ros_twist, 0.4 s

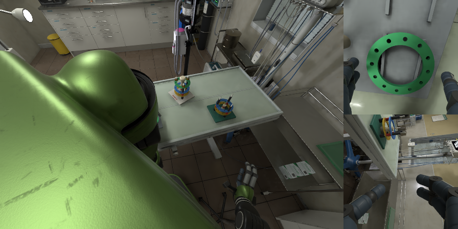R 407 -72 198, 90 40 -17, 16 7 99, 49, tips 0 -34 145, 12 33 146, -12 33 146. L 241 527 51, 0 0 -100, 94 -33 0, 126, tips 0 75 145, 12 -74 147, -12 -74 146. Base. Head 52 57. Camera 74 56 812, 34 43 -83, 79 -62 0

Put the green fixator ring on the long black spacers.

right_twist: {linear: {x: 0.000, y: 0.000, z: 0.000}, angular: {x: 0.00, y: 0.00, z: 0.00}}
right_gripper: {position: 0.049}
right_thumb: {thumb_x: 0.000, thumb_y: 0.000, thumb_z: 0.000}
right_index: {index_x: 0.000, index_y: 0.000, index_z: 0.000}
right_middle: {middle_x: 0.000, middle_y: 0.000, middle_z: 0.000}
left_twist: {linear: {x: 0.001, y: -0.001, z: -0.043}, angular: {x: 0.00, y: 0.00, z: 0.00}}
left_gripper: {position: 0.126}
left_thumb: {thumb_x: 0.000, thumb_y: 0.000, thumb_z: 0.000}
left_index: {index_x: 0.000, index_y: 0.000, index_z: 0.000}
left_middle: {middle_x: 0.000, middle_y: 0.000, middle_z: 0.000}
cmd_vel: {linear: {x: 0.000, y: 0.000}, angular: {z: 0.000}}
head: {pan: 0.00, tilt: 0.00}
